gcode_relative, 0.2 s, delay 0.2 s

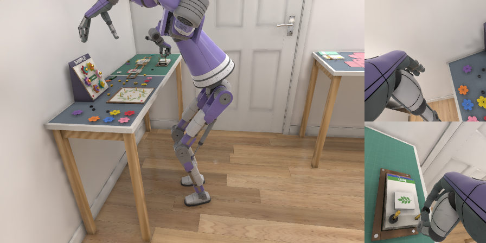R 106 -543 860, -1 -5 -100, -74 -67 4, 4, tips 18 33 106, 19 59 108, 6 45 64, -10 42 57. L 399 325 1180, 0 0 -100, -100 0 0, 96, tips 15 12 123, 21 -106 124, 4 -106 125, -13 -107 122. Base. Camera 214 1371 1346, -9 -87 -48, -99 13 -5

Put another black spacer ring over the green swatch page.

T1 G91 G1 X0.5 Y-0.1 Z-4.0 A0.0 B0.0 C0.0 S0.4
